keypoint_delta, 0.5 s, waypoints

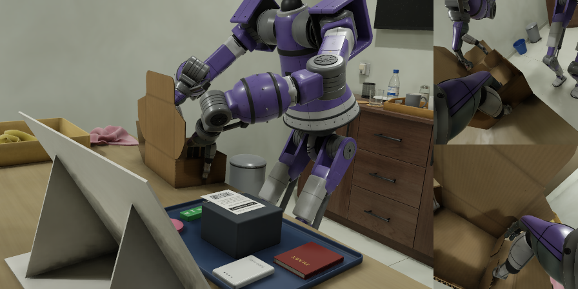R -141 329 1368, 3 100 0, -89 3 -45, 73, tips 15 2 125, 21 89 125, 4 91 125, -12 92 121. L -19 384 1171, 0 100 -1, 37 -1 -93, 7, tips 15 -39 124, 21 -61 125, 5 -60 124, -12 -57 121. Base. Camera 417, 1 25 97, 100 -4 0

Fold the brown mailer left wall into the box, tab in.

R499505499499499502507501506t500500500i501502501m500499500r500500500 L526502494444497500436487516t500504499i500495500m500495499r500496500 B499500500
